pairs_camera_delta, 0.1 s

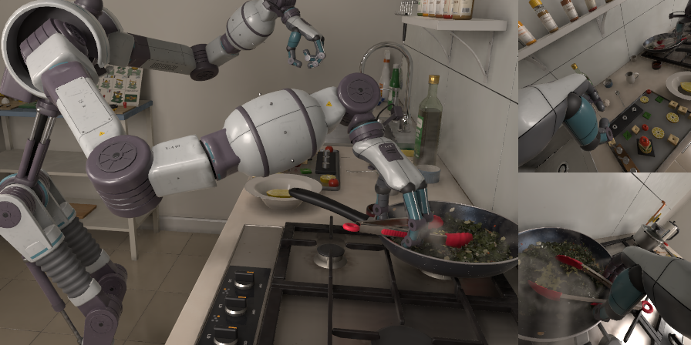R 257 102 913, 5 94 33, 38 29 -88, 70, tips 22 13 153, 30 103 155, 6 103 155. L 147 -335 1588, -7 98 16, -90 -14 42, 7, tips 24 -38 133, 26 -78 135, 9 -54 93. Base. Camera 480, 0 -95 -32

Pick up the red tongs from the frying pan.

R: position x=+0 y=+0 z=+0 rotation rx=+0.0 ry=+0.0 rz=+0.0 grip=-8 thumb thumb_x=+0 thumb_y=+3 thumb_z=+0 index index_x=+0 index_y=-5 index_z=+0 middle middle_x=+0 middle_y=-5 middle_z=+0 | L: position x=+0 y=+0 z=+0 grip=+1 thumb thumb_x=+0 thumb_y=+0 thumb_z=+0 index index_x=+0 index_y=+0 index_z=+0 middle middle_x=+0 middle_y=+0 middle_z=+0 | base forward=+0 left=+0 turn_left=+0.0
